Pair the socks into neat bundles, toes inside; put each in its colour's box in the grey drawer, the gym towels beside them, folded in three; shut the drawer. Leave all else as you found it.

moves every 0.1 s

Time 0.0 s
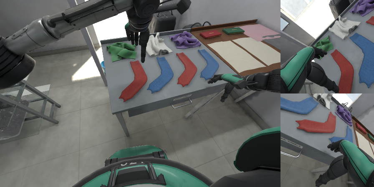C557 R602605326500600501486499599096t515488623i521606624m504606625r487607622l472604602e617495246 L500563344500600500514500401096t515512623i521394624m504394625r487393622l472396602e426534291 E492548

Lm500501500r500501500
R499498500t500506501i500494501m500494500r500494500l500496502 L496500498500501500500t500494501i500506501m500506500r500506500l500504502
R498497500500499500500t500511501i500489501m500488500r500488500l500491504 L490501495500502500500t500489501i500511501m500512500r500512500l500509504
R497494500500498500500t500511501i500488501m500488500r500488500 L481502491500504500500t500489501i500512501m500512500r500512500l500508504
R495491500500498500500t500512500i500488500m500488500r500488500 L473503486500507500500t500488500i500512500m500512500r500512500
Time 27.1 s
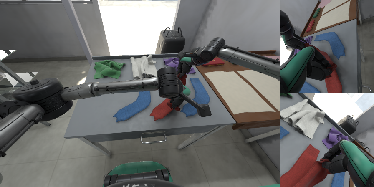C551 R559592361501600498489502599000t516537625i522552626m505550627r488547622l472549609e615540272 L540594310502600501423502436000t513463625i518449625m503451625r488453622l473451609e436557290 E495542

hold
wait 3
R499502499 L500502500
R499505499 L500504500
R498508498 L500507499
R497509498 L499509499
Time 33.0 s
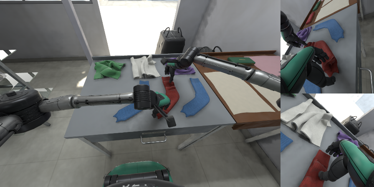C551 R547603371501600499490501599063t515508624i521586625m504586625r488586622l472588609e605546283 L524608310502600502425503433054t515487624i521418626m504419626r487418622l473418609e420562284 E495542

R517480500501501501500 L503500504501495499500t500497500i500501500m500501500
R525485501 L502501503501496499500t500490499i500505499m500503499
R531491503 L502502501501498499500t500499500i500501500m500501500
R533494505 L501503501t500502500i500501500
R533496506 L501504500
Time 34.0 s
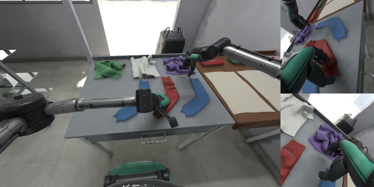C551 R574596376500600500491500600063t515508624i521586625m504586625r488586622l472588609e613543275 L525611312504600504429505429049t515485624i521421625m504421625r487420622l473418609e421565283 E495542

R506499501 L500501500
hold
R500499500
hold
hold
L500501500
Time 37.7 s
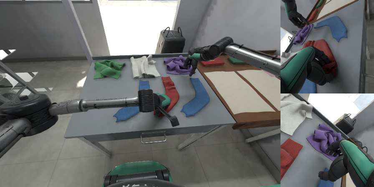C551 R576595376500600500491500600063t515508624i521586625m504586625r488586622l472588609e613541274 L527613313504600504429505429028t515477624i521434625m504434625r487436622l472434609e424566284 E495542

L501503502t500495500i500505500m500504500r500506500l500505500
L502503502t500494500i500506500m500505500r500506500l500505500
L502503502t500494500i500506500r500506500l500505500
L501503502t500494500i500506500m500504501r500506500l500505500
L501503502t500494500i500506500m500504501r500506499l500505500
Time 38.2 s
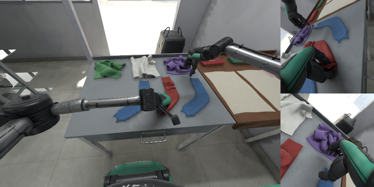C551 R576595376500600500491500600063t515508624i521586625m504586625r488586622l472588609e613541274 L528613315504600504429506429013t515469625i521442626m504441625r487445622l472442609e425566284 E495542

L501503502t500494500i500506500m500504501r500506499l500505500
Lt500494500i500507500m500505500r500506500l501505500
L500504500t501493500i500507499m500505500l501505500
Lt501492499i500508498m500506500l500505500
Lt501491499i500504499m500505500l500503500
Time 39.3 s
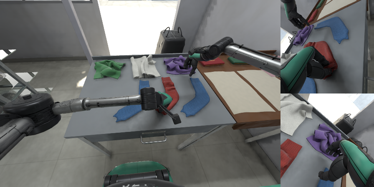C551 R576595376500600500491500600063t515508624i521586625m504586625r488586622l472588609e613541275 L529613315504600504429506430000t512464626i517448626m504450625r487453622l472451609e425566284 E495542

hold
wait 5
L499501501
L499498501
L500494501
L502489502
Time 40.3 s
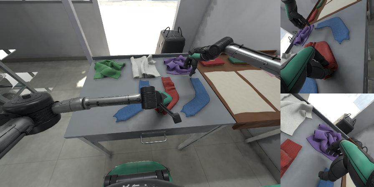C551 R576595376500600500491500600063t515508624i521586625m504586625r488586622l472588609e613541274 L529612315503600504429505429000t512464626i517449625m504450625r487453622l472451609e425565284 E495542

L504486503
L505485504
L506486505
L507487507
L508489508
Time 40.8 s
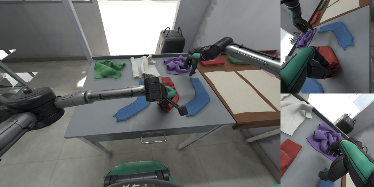C551 R576595376500600500491500600063t515508624i521586625m504586625r488586622l472588609e613541274 L532604318503600504429505429000t512464626i517449625m504450625r487453622l472451609e428562287 E495542

L508490508
L509491509
L510492510
L511494511
L511496511
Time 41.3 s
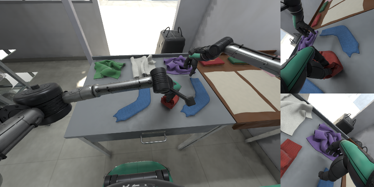C551 R576595376500600500491500600063t515508624i521586625m504586625r488586622l472588609e613541274 L537601324503600504429505429000t512464626i517449625m504450625r487453622l472451609e434560289 E495542

L510497509e511494503
L508498508
L506498505
L503499504
L502499502
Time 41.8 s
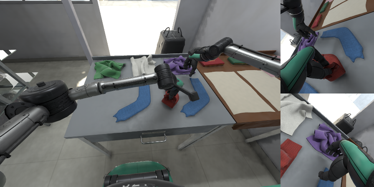C551 R576596376500600500491500600063t515508624i521586625m504586625r488586622l472588609e613541275 L541600327503600504429505429000t512464626i517449625m504450625r487453622l472451609e439558290 E495542

hold
hold
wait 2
L501501501
L503501503
L505501505
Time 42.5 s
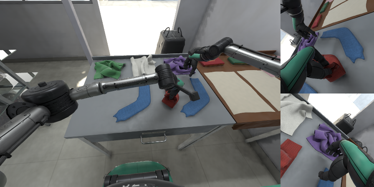C551 R576596376500600500491500600063t515508624i521586625m504586625r488586622l472588609e613541274 L542600328503600504429505429000t512464626i517449625m504450625r487453622l472451609e440559290 E495542

L506502506
L507503507
L508504508
L508505508
L508507507
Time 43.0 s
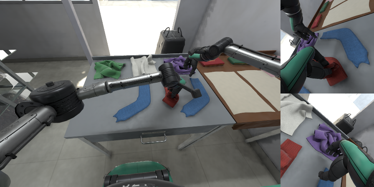C551 R576596376500600500491500600063t515508624i521586625m504586625r488586622l472588609e613541274 L545602332503600504429505429000t512464626i517449625m504450625r487453622l472451609e445559290 E495542

L507508507
L507508507
L505510505e507498500
L504511504e505496501
L503510503e504496502
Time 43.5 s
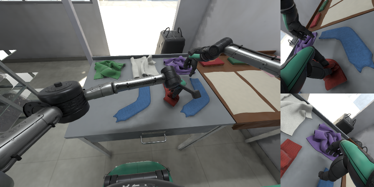C551 R576596376500600500491500600063t515508624i521586625m504586625r488586622l472588609e613542275 L549608335503600504429505429000t512464626i517449625m504450625r487453622l472451609e449559290 E495542

L502509502e503497501
L501506501e501499500
L500503500
L500503500
hold
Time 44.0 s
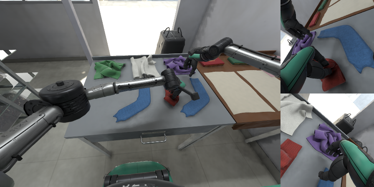C551 R576596376500600500491500600063t515508624i521586625m504586625r488586622l472588609e613542275 L549611336503600504429505429000t512464626i517449625m504450625r487453622l472451609e450558290 E495542

hold
hold
Lt505475491i503514495m500503498r500498500l500498500
Lt504488495i503503498m500496499r500492500l498492501
Lt502503498i502489500m500487500r500484500l499484501
Lt501509499i500484501m500486500r500483500l500483500
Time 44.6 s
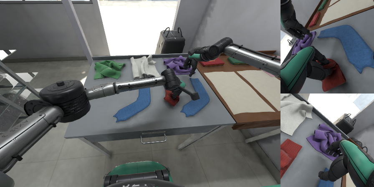C551 R576596376500600500491500600063t515508624i521586625m504586625r488586622l472588609e613541275 L549611336503600504429505429005t514463624i520444627m504442625r487442622l471440610e450558290 E495542

Lt502512499i500483499m500488500
Lt501511500i501490498m500494500r500494500l501494499
Lt501507500i500498499
Lt500501501
Lt500498500
Lt500497500i500501500
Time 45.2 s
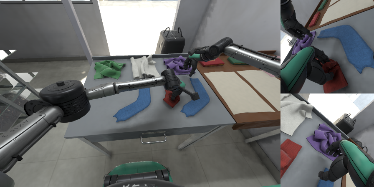C551 R576596376500600500491500600063t515508624i521586625m504586625r488586622l472588609e613541275 L549611336503600504429505429026t515474624i521433625m504433625r487433622l472431609e450558290 E495542

hold
hold
L500499500t500496499i500502499m500501500r500504500l500505500
L500497500t500490498i500505499m500502500r500505500
L500493499t501486496i500507498m500503499
L499490499t501489497i500506499m500503499
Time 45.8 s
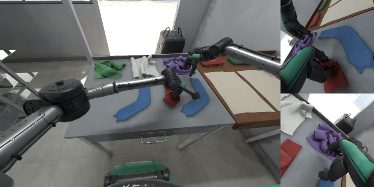C551 R576596376500600500491500600063t515508624i521586625m504586625r488586622l472588609e613541274 L549609336504600504429505429010t516462622i521439624m504436624r487438622l472436609e450558290 E495542

L499487500t500496499i500503500r500502500l500502500
L500484500t499503502i500499501
L500486500t499505502m500500501r500502500l500503500
L500493500t500505502r500502500
Lm500501501r500502500l500502500
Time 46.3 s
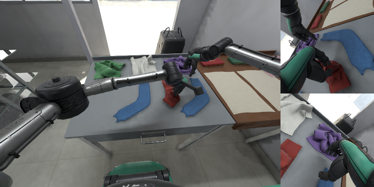C551 R576596376500600500491500600063t515508624i521586625m504586625r488586622l472588609e613542275 L549604336503600504429505429012t515465623i521439624m504437625r487441622l472439609e449555291 E495542

L500499500t500508502i500495501m500498501r500493500l500493500
Lt499508501m500497500
Ll501493500
hold
Li500498500m500498500r500498500l500498500
L498495499t500506500i500493500m500493500r500493500l500493500
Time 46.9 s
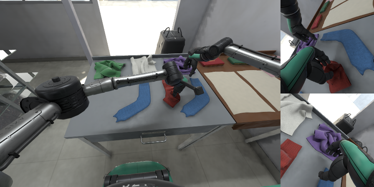C551 R576596376500600500491500600063t515508624i521586625m504586625r488586622l472588609e613541275 L549604336503600504429505429024t515473624i521434625m504434625r487433622l473431609e449555291 E495542

L496488497t500510500i500489500m500489500r500489500l500489500
L492480495i500491500m500491500l500491500
L488475492
L479479487499499500500e477490503
L469486483499499501500
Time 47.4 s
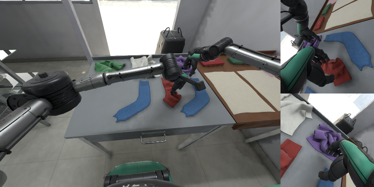C551 R576596376500600500491500600063t515508624i521586625m504586625r488586622l472588609e613541275 L543594332504600504430506429044t515482624i521423625m504423625r487422622l472421609e442552292 E495542

L463493482499498501500
L461495481498498501500
L460497481498498501500
L460498482
L461499482499499501500e463497488
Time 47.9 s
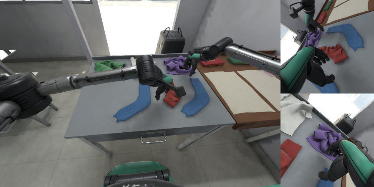C551 R576595376500600500491500600063t515508624i521586625m504586625r488586622l472588609e613541274 L523591322503600503432504427045t515483624i521423625m504423625r487422622l472421609e421552288 E495542

L460499482498498502500e463495486
L460499483e463496483
L460499483499499501500e463497479
L460500483499499501500e463497476
L459500484498499501500e464495473
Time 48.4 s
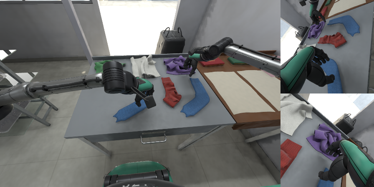C551 R576596376500600500491500600063t515508624i521586625m504586625r488586622l472588609e613541274 L502590313501600502434502425045t515483624i521423625m504423625r487422622l472421609e401550278 E495542

L459500484498499501500e466494471
L460500484499499501500e466493468
L464501486499499501500
L470500488
L478500491
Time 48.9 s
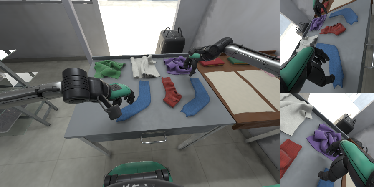C551 R576595376500600500491500600063t515508624i521586625m504586625r488586622l472588609e613541274 L482590305500600500435501424045t515483624i521423625m504423625r487422622l472421609e385547262 E495542

L485500494
L492500497
L497500499
hold
L500500500500499500500
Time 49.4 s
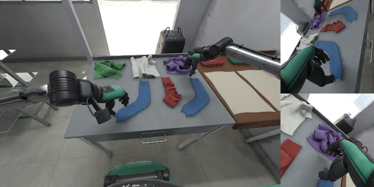C551 R576595376500600500491500600063t515508624i521586625m504586625r488586622l472588609e613541274 L478590303500600500436500424045t515483624i521423625m504423625r487422622l472421609e382546257 E495542

hold
hold
R495500499t500503500i500498500m500498500r500498500l500497500
R490500499i500499500m500499500r500497500
R483500498499501500500t501510500i500495500m500497500
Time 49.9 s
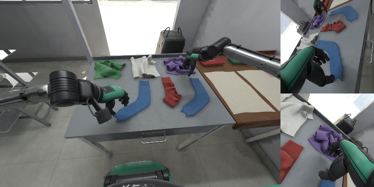C551 R573596376500600500491500600059t515510624i521584625m504584625r488584622l472585609e613542275 L478590303500600500436500423045t515483624i521423625m504423625r487422622l472421609e382546257 E495542

R478500498t500501500i500499500m500499500
R472500497t500509500i500495500m500496500
R469502496499501499500t500497500i501500500m500499500
R468503497498501499500t500497500
R468504497498501500500
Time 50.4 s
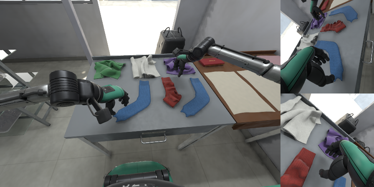C551 R557597374501600498493502600054t515513624i521582626m504582626r488583622l472585609e608543280 L478590303500600500436500423045t515483624i521423625m504423625r487422622l472421609e382546257 E495542

R469506497498501500500i500501500
R470510497498501500500
R475516499498501500500e486504512
R481522499498502500500
R489524500
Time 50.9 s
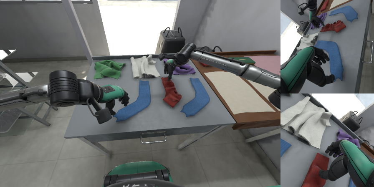C551 R544605373500600494496506600056t515512624i521582626m504582626r488583622l472585609e601546286 L478590303500600500436500423045t515483624i521423625m504423625r487422622l472421609e382546257 E495542

R495523500499501500500
R498517500
R499511499
R500506499
hold
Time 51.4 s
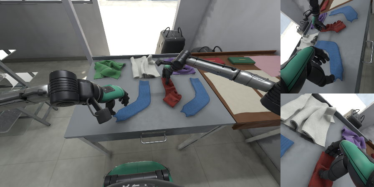C551 R543612373500600493496507600056t515512624i521582626m504582625r488583622l472585609e599549287 L478590303500600500436500423045t515483624i521423625m504423625r487422622l472421609e382546257 E495542

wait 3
R500501500
R500502500
hold
R500502499
hold
R500503499m499501500
hold
hold
Rt500505500i500495500m500495500r500495500l500495500
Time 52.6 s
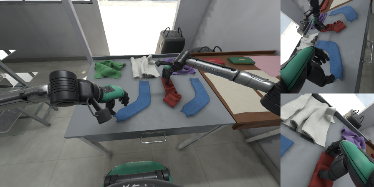C551 R543612374500600494496506600056t515512624i521582625m503582625r488583622l472585609e599550287 L478590303500600500436500423045t515483624i521423625m504423625r487422622l472421609e382546257 E495542

hold
Rt500505500r500495500l500495500
Rt500504500i500495500m500495500r500495500l500495500
Rt500504500i500495500m500495500r500495500l500495500
Rt500504500i500495500m500495500r500495500l500495500
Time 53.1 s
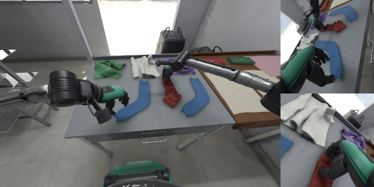C551 R543612374500600494496506600043t515518624i521579626m504574625r488574622l472576609e599550287 L478590303500600500436500423045t515483624i521423625m504423625r487422622l472421609e382546257 E495542

Rt500504500i500495500m500495500r500495500l500495500
Rt500504500i500495500m500495500r500495500l500495500
Rt500504500i500495500m500495500r500495500l500495500
Rt500504500i500494500m500495500r500495500l500495500
Rt500505500i500494500m500495500r500495500l500495500
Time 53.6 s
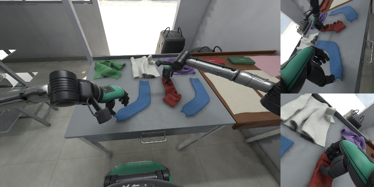C551 R543612374500600494496506600032t515523625i521574626m504567625r488567622l472568609e599550287 L478590303500600500436500423045t515483624i521423625m504423625r487422622l472421609e382546257 E495542

Rt500505500i500494500m500495500r500495500l500495500
Rt500505500i500494500m500495500r500495500l500495500
Rt500505500i500493500m500495500r500495500l500495500
Rt500505500i500493500m500495500r500495500l500495500
Rt500505499i500493499m500495500r500495500l501495500
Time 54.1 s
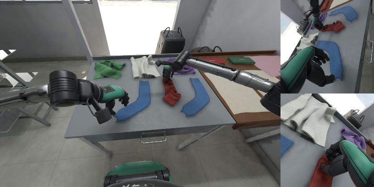C551 R543612374500600494496506600018t515530625i521566626m504559625r488559622l472560609e599550287 L478590303500600500436500423045t515483624i521423625m504423625r487422622l472421609e382546257 E495542

Rt500506499i500492499m500495500r500495500l501495500
Rt500506500i500493500m500495500r500495500l500495500
Ri500495500m500495500r500495500l500495500
Rt500505500i500495500m500495500r500495500l500495500
Rt500507500i500494500m500494500r500495500l500495500
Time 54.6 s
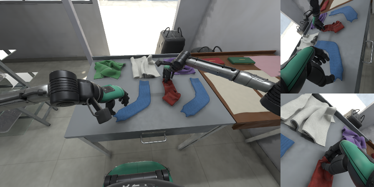C551 R543612373500600493496507600006t515534625i521557626m503553626r488552622l472553609e599550287 L478590303500600500436500423045t515483624i521423625m504423625r487422622l472421609e382546257 E495542

Rt500508500i500494500m501494500r500494500l500495500
R501503500t500503499i500494499m501494499
Ri500493498
R501503500i500493498m500496498
hold
Rt500505499i499496499
